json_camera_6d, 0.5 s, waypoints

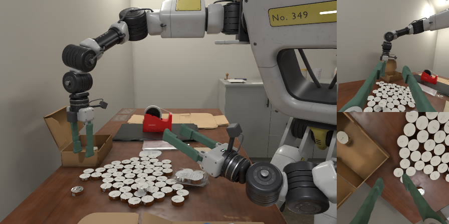R -306 139 949, 0 97 23, 81 14 -57, 54. L 23 58 706, -72 -39 57, 66 -15 74, 54. Camera 439, -1 -97 -23
{"right": {"position": [-0.306, 0.139, 0.949], "rotation": [0.590, -0.188, 0.785, 0.807, 0.137, -0.574], "gripper": 0.054}, "left": {"position": [0.023, 0.058, 0.706], "rotation": [0.203, -0.908, -0.366, 0.659, -0.150, 0.737], "gripper": 0.054}}

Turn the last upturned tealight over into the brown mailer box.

{"right": {"position": [-0.288, 0.193, 0.820], "rotation": [0.322, -0.216, 0.922, 0.947, 0.065, -0.316], "gripper": 0.054}, "left": {"position": [0.023, 0.058, 0.706], "rotation": [0.202, -0.909, -0.365, 0.659, -0.149, 0.737], "gripper": 0.054}}
